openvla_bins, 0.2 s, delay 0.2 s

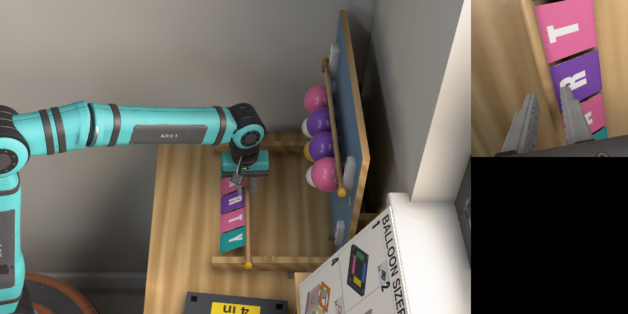R 28 82 1962, 4 68 73, -100 3 3, 24. Camera 2358, 1 -68 -73

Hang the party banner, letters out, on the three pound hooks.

128 129 130 128 128 128 55
